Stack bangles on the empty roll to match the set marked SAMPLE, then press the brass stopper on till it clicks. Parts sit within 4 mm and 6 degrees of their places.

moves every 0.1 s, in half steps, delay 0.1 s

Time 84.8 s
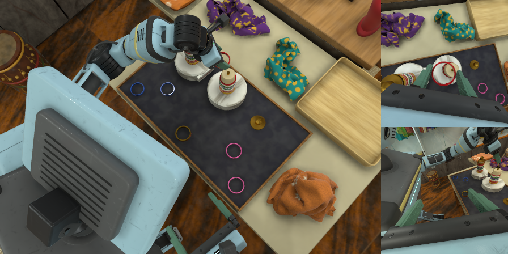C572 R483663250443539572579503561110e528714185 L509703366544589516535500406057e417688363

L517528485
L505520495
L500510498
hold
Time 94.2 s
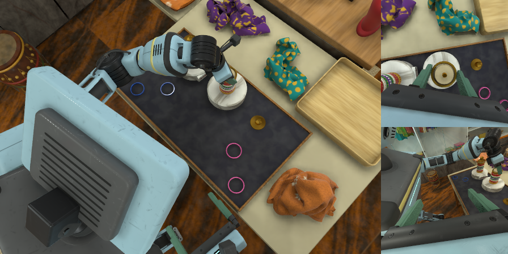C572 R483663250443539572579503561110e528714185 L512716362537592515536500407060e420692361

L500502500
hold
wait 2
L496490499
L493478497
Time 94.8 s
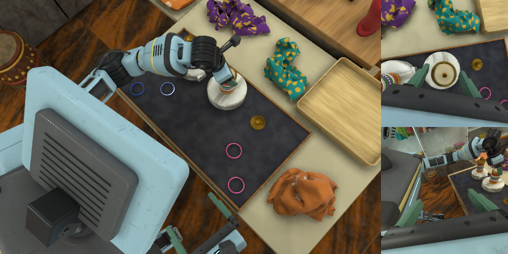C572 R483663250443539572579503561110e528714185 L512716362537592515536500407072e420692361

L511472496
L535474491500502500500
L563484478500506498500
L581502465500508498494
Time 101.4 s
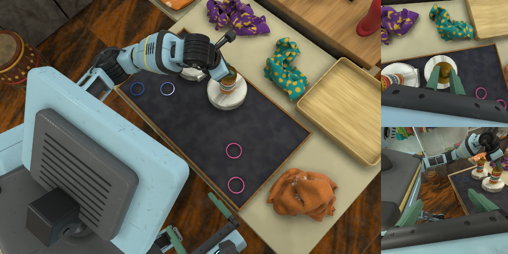C572 R483663250443539572579503561110e528714185 L512708362545588518536501407024e418691362

L500520500
L500528500498500500500
L500534502
L500534502
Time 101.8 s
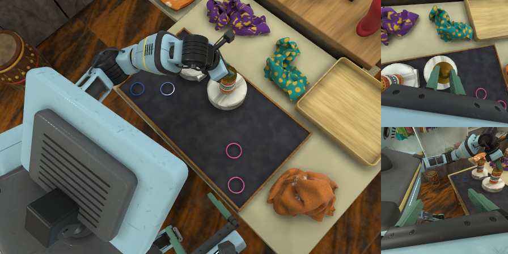C572 R482663250443539572579503561110e528714185 L512709362547587518536500407024e417691362

hold
hold
L500526500
L498518500
L498508500
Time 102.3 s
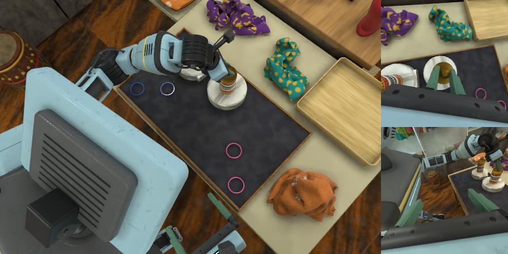C572 R483663250443539572579503561110e528714185 L512709362547587518536500407024e417692363

L498500500
L498498500
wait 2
L498496500
L498494500
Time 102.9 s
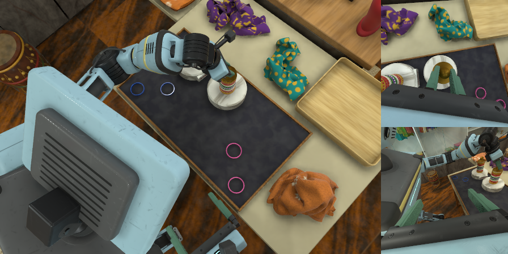C572 R483663250443539572579503561110e528714185 L512709362545588517536500407024e417691362

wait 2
L498496500502500500526
hold
L500500498500500502500
hold
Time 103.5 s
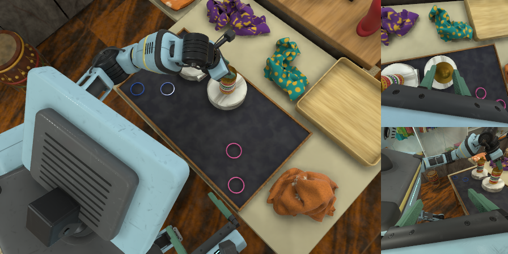C572 R483663250443539572579503561110e528714185 L512708362546587518536500407047e417691363

hold
hold
hold
hold
L493488497
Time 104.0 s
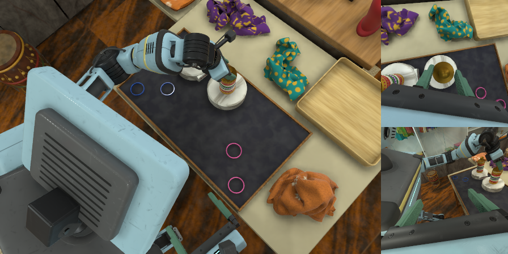C572 R483663250443539572579503561110e528714185 L512708362545588517536500407050e418691362

L482474493
L463454489
L445440480
L434438474
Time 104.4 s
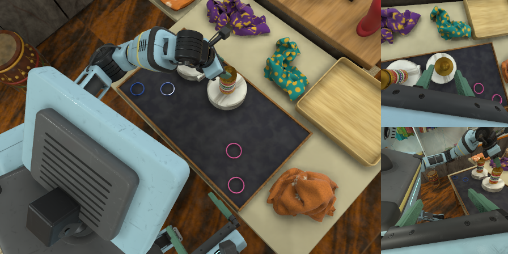C572 R483663250443539572579503561110e528714185 L504699359545588518536500407050e414687365

L427442471e465472519
L434454474e455458523
L445466480e455452521
L463478485e472468511
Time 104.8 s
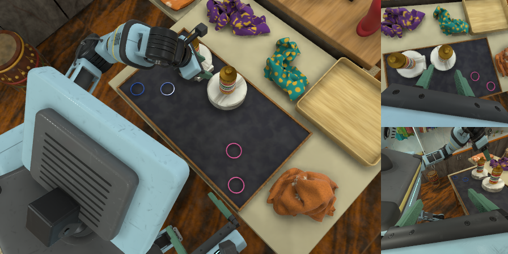C572 R483663250443539572579503561110e528714185 L490688354545587518536501407050e405679369

L478486490e487486505
L489496496e491496504
hold
L500500500
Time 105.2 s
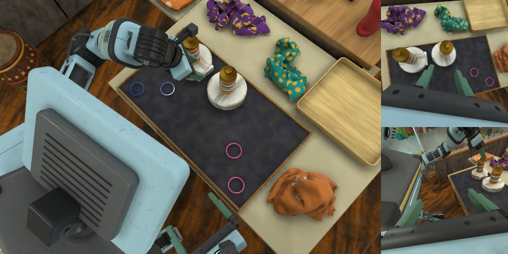C572 R483663250443539572579503561110e528714186 L487686353545588517536500407050e403678370

hold
hold
hold
L500500500
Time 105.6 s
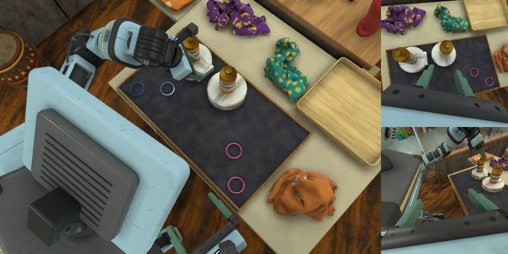C572 R483663250443539572579503561110e528714186 L487686353545588517536500407050e403677370

hold
hold
hold
hold
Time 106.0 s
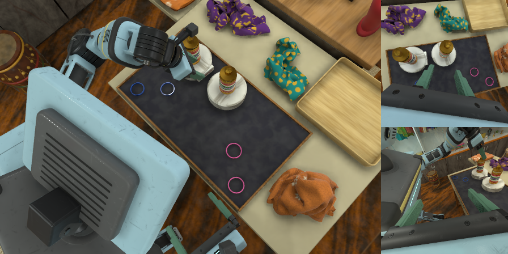C572 R483663250443539572579503561110e528714186 L487686353545588517536500407050e403677370

done
